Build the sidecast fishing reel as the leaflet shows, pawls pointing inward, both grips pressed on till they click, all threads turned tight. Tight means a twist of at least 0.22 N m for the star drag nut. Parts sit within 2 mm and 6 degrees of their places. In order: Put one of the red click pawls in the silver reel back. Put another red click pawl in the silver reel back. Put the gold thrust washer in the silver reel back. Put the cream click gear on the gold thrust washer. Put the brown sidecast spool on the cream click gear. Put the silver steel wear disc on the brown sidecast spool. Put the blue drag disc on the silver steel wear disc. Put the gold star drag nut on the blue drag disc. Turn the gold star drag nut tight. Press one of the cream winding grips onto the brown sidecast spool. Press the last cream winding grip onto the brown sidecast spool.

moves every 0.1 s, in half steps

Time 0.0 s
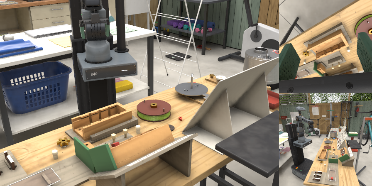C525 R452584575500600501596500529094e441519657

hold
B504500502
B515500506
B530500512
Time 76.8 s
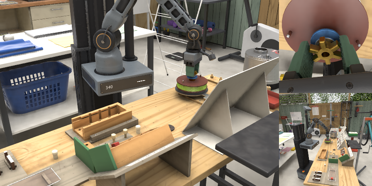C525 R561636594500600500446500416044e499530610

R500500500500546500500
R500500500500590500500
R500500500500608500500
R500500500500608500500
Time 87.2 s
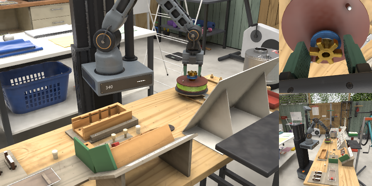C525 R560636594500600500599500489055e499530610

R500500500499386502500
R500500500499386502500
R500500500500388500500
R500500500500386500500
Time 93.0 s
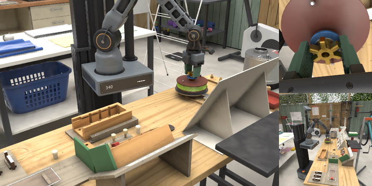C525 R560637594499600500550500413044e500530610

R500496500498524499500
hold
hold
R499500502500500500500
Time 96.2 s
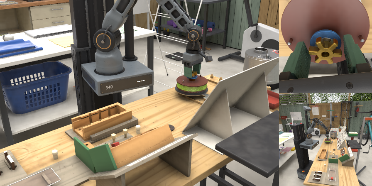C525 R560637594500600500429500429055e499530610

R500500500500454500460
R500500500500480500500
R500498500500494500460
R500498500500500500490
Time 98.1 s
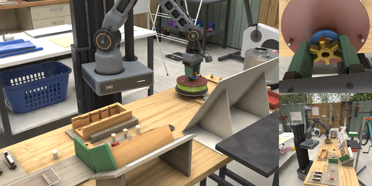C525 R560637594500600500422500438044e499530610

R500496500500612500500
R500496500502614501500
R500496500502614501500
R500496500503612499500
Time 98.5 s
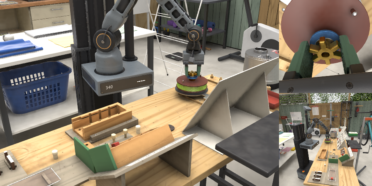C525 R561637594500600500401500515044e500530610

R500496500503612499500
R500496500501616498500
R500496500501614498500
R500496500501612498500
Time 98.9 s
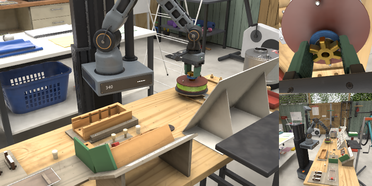C525 R561637594500600499445500584044e500530610

R500496500501612498500
R500496500501612498500
R499496502501612498500
R499496502501614498500
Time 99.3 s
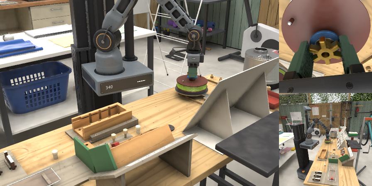C525 R561637594499600499513501599044e500530610

R499496502501614498500
R499496502501616498500
R499496502501614498500
R499496502501612498500
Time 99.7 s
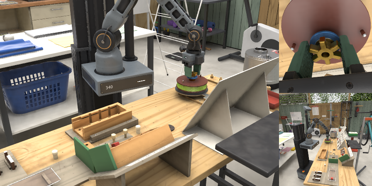C525 R561637594499600500588501548044e500530610

R499494502501614498500
R499494502501614498500
R499494502499614497500
R500494500499614497500
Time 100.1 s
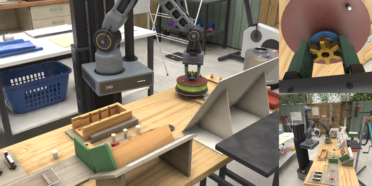C525 R560637594499600500595501467044e500530610

R500494500499608497500
R500494500499580497500
R500494500499550497500
R500494500499524497500
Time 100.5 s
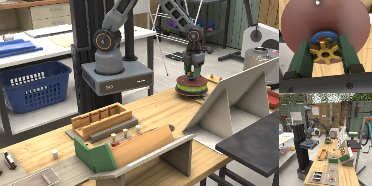C525 R560637594499600500561501421044e500530610

hold
R500494500498506499500
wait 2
R500496500500502500500
R500498500500500500512
hold
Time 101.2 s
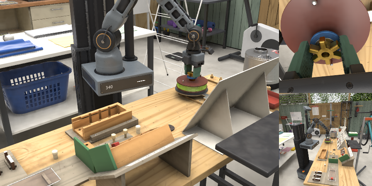C525 R560637594500600500559500419044e500530610

hold
hold
hold
hold
R500498500
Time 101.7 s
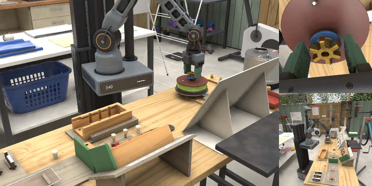C525 R561637594500600500559500419056e500530610

R498478499
R493458496
R468450472498496499500
R440454445500492500500
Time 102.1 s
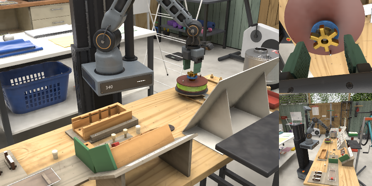C525 R558630592500600500560500420056e494527610

R420460428500490500500
R410470422500490500478
R407478419499488502500
R408480418499488502500
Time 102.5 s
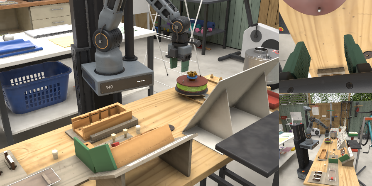C525 R543623578501600500565500424056e481522609

R409484416499490502500
R407486415499490502500
R406486417499488502500
R406486417499488502500
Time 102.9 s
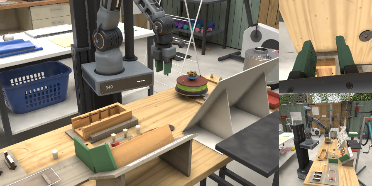C525 R521619558500600500571500430034e472520607

R408488418499490502500
R407490415499490502500
R406490417499488502500
R404490416499488502500
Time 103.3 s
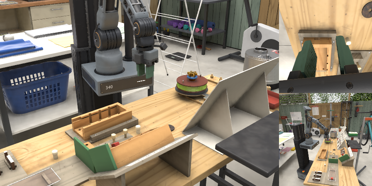C525 R502617541500600501577500436034e468521603

R404492416499488502500
R404494416499490502500
R408496418499490502500
R407496415499488502500
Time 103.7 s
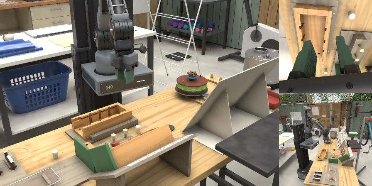C525 R482615524501600501581500442034e465523595

R405500414499488502500
R404504416499490502500
R406508417499490502500
R406510417499488502500
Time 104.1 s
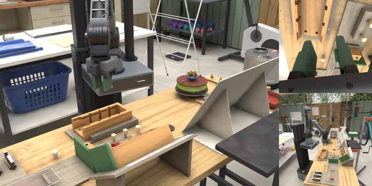C525 R463616506500600501586500449034e460529582

R408518418499488502500
R409524419499490502500
R409534419499490502500
R411546420498490499500
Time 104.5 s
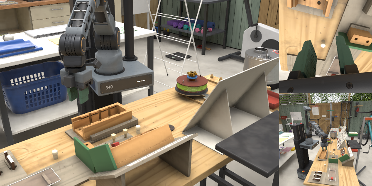C525 R443620489500600501590500456034e452540567

R420562428498490499500
R429578436499490502500
R448590451
R465594466499496502500
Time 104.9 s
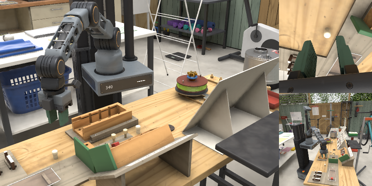C525 R429635476500600501592500461034e445558554

R482578484
R493558493
R499530497
hold
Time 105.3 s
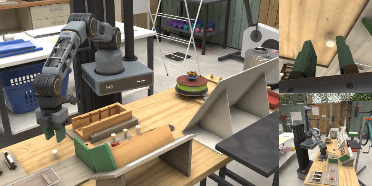C525 R426647474500600500593500462034e443566551

hold
hold
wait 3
R500502500
hold
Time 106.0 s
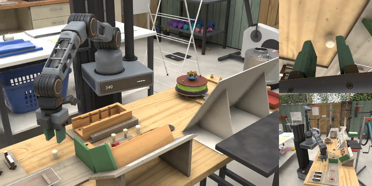C525 R426648474500600500593500462034e443566551

hold
hold
R498516485
R497532472
R498542473
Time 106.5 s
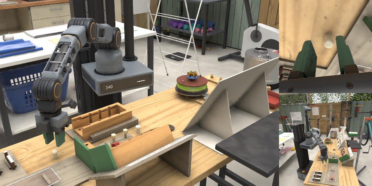C525 R426651471500600500593500462034e443572548

R499538483
R498534492
R498530496
R498518499
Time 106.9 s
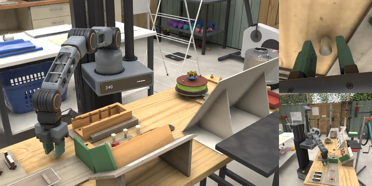C525 R426658468500600500593500462034e442580546

hold
R500500500
R502500501500500500466
hold
R500500500
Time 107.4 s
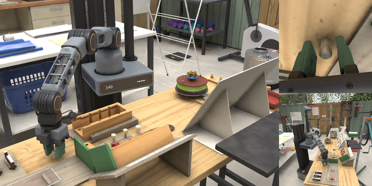C525 R426659468500600500593500462034e442580546

hold
hold
hold
hold
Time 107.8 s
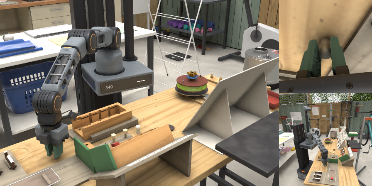C525 R426659468500600500593500462019e442580546

hold
hold
hold
R500478500
R502452501
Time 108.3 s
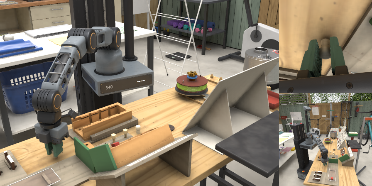C525 R426656468500600500593500462017e442579546

R509420508
R519402519
R535392531
R549398546
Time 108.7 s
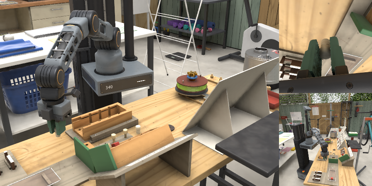C525 R429639472500600500593500462017e445563551

R564410560
R574424571
R581442578501500498500
R586454581
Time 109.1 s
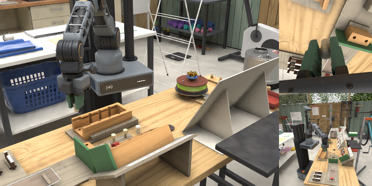C525 R446621488500600499593500462017e453542565

R591464584
R593472585
R593482588
R593488588
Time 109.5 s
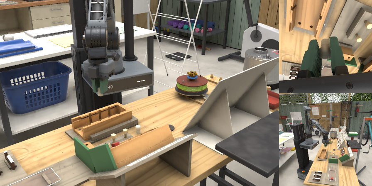C525 R466616507500600499593500462017e460529581

R593492588
R596496587
R595500586
R595504586
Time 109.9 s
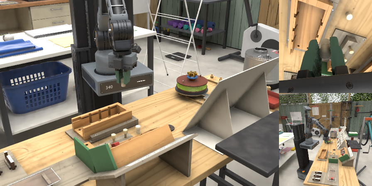C525 R485615525499600499593500462017e466523594

R593506588
R593506588
R595508589
R595508589
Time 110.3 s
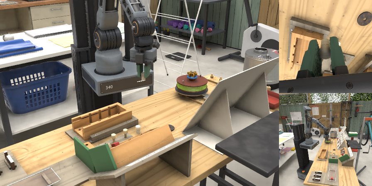C525 R505617544499600499593500462017e468521604

R596510587
R596510587
R593514588
R593516588
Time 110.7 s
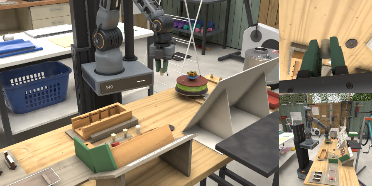C525 R524619562499600499593500462017e472520608

R595520589
R593524585
R586532581
R576538570
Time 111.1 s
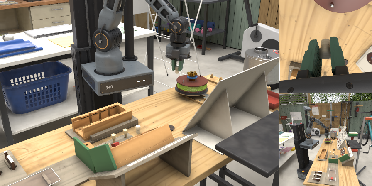C525 R542625579499600499593500462017e481522609

R556540550
R532538528
R512524510
R503510502501500498500
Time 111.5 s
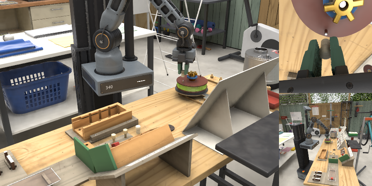C525 R548631585500600499593500462017e489525609

hold
hold
R502508501
R502518501
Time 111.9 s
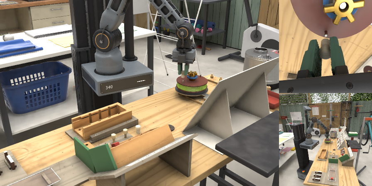C525 R548632585500600500593500462017e490525609

R502522501
R502522501
R500518500
R500516500
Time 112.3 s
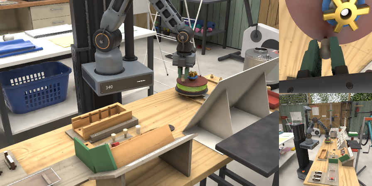C525 R549636585500600500593500462017e492527607

hold
hold
hold
R500506500
R501514498
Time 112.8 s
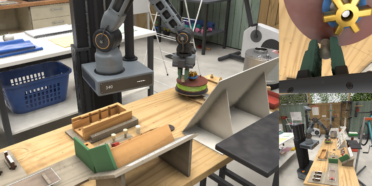C525 R549637585500600500593500462017e493527607

R501516498
R500514500
R500520500
R500522500
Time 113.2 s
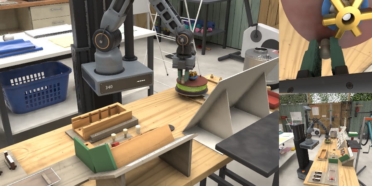C525 R549639585500600499593499462017e494528607

R498510499
R498498499
R498494499
hold
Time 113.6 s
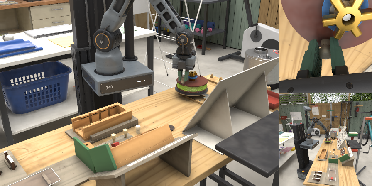C525 R549639585500600500593499463017e494528607

hold
R500496500
R500500500502500501510
hold
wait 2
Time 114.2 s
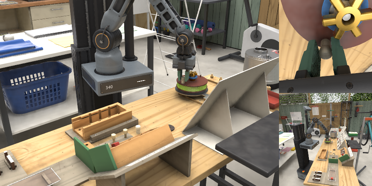C525 R549639585500600500593500463025e494528607

hold
hold
R500496500
R500476500
R496458495
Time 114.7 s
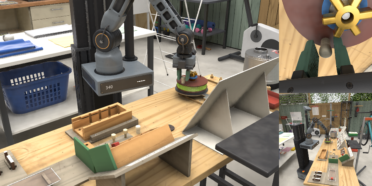C525 R549637585500600500593500462027e493527607

R475454465
R451466431500500500507
R433484408
R427500402
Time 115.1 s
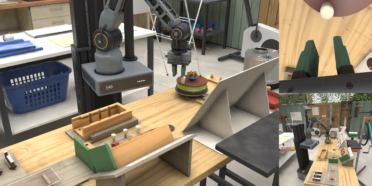C525 R540630573500600501593500462027e485524605

R425510398
R424516395
R426518396497500501500
R426520396
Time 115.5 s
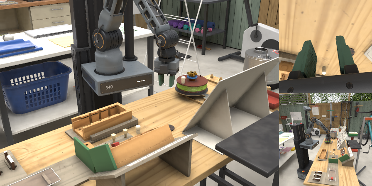C525 R525633552501600501593500462034e482526597

R426520396
R425524398
R427526399
R428530400
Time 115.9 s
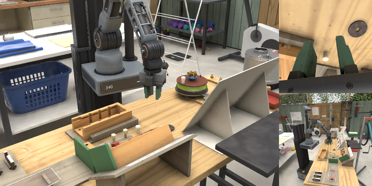C525 R511636533501600501593500462034e479530585

R432536405
R439540416
R457540442
R477536466
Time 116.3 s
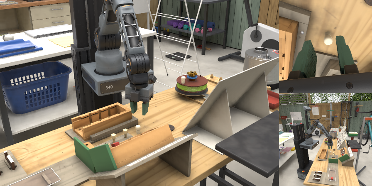C525 R497645513501600501593500462034e476538572

R492522486
R498508496499500502500
hold
R500500500
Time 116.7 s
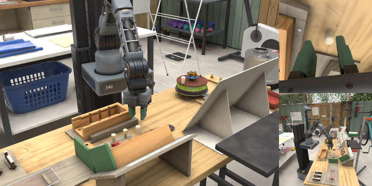C525 R496648512500600500593500462034e476540570

R499504497
R499518490
R499534483
R500540486
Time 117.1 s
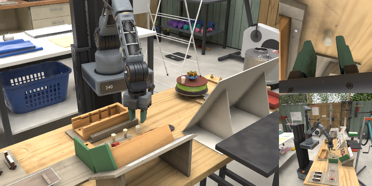C525 R496651510500600500593500462034e477542567

R499536490
R499532497
R500530500
R500518500
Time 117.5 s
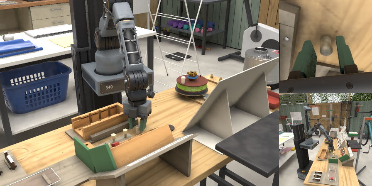C525 R496658509500600500593500462034e478547563

hold
hold
R500500500500500500466
hold
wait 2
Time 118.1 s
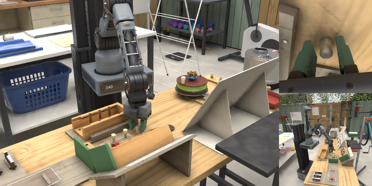C525 R496659509500600500593500462031e478547563

hold
hold
hold
hold
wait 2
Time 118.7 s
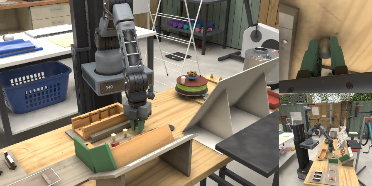C525 R496659509500600500593500462017e478547563

R504480505
R511460512
R528446534
R546444558
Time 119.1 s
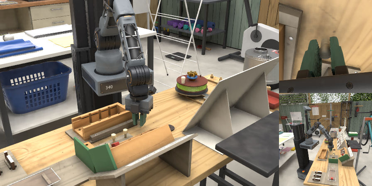C525 R499652512500600500593500462017e478542568

R562446575
R568452583
R572456588
R574460592
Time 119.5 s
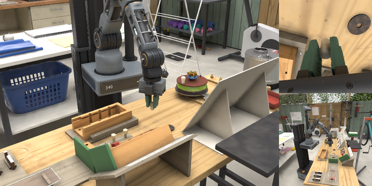C525 R513642529500600499593500462017e482533581

R572464591
R574466589
R576466593
R576468593
